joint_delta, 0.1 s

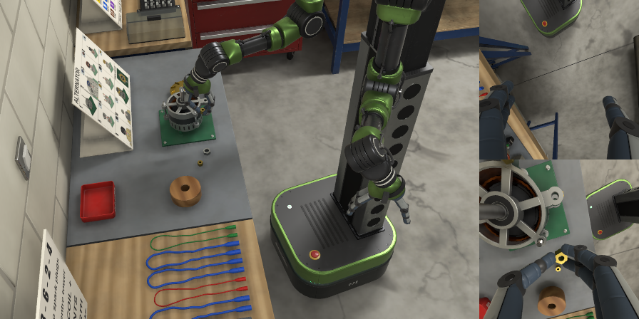R joints -9 -3 96 -21 -62 -144, 495 -183 152, -5 2 -100, -93 37 5, 7, tips 0 -12 144, 12 11 146, -12 11 146. L joints 51 -14 124 -42 -106 -101, 199 481 256, 0 0 -100, -81 59 0, 126, tips 0 75 145, 12 -74 147, -12 -74 147. Torso joints 832. Base. Camera 798 1129 1439, -20 -62 -76, -94 34 -3

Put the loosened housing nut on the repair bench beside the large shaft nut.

R446496461412465690493t500507497i500493498m500494499 B500500500
